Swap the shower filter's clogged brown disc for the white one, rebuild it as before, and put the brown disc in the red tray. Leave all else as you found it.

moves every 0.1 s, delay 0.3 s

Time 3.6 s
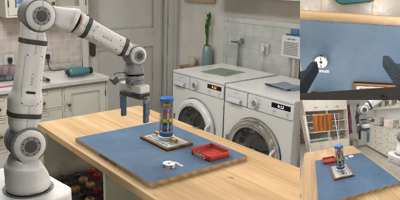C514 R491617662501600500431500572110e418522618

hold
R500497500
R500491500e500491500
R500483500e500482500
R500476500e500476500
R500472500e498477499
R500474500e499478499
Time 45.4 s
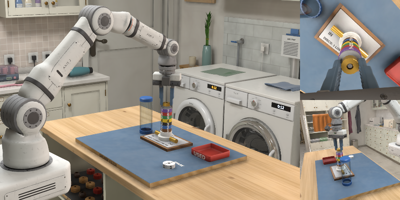C514 R521619721500600500600500494029e458529660

R500500499500440500500
R500500500500441500500
R500500500500441501500
R500500500500441501500
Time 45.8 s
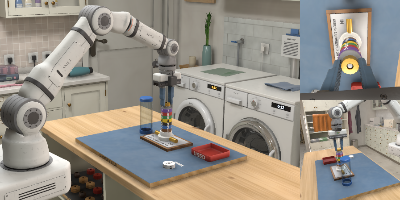C514 R521619721500600500572500569029e458529660

R500500500501441501500
R500500500501441500500
R500500500501440500500
R500500500501440500500
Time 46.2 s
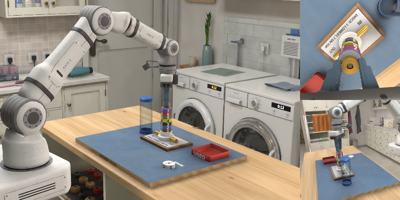C514 R521619721500600500487500599029e458530660

R500500500500441500500
R500500500500441500500
R500500500501441501500
R500500500501441501500
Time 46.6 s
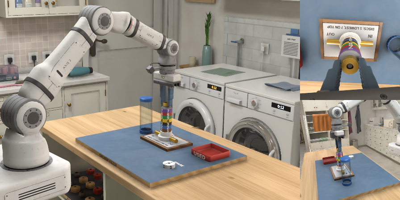C514 R521619721500600500418500557029e458530660

R500500500500441501500
R500500500500440500500
R500500500500440500500
R500500500500441500500
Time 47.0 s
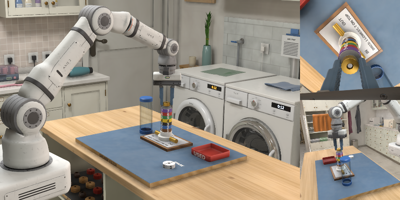C514 R521619721500600500402500478029e458530660

R500500500501441501500
R500500500501441501500
R500500500500444500510
R500500500500463500508
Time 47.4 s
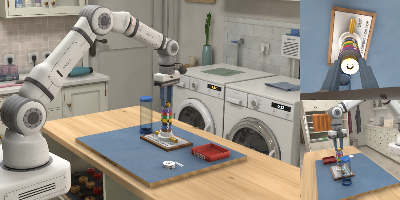C514 R521619721500600500442500419029e458529660

hold
hold
R500499499500504500500
R500499499500523499500
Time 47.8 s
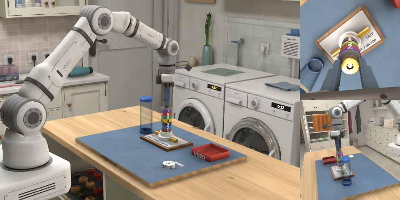C514 R521619721500600500512500401033e458530660

R500500500500544499500
R499500500500557500500
R499500500500559500500
R500500500500559500500
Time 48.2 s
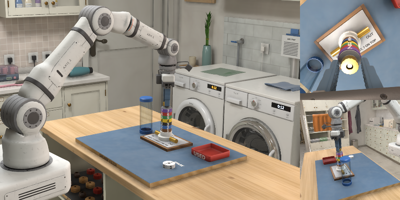C514 R522619720500600500500500400037e458530660

R500500500500559500500
R500500500499560500500
R500499499499560500500
R500499500500559500500
